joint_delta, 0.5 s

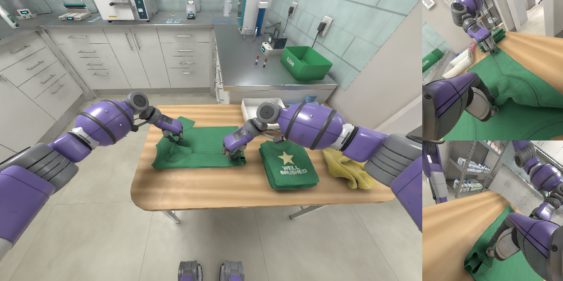R joints 85 41 -79 87 104 -62 -70, 460 -86 831, 0 2 -100, -25 97 2, 0, tips 15 37 125, 16 56 126, 7 43 75, -10 40 66. L joints 77 35 -57 67 94 -72 -71, 544 155 823, -1 0 -100, -3 100 0, 0, tips 16 -40 122, 16 -55 123, 7 -45 62, -10 -43 56. Torso joints 441. Base. Head 0 52. Camera 158 0 1318, 62 0 -78, 0 -100 0

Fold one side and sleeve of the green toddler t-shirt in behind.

Rt500500500i500500500m500500500r500501501 L508492507475499502476500t500497499i500502499m500501501r500501501 B500500500
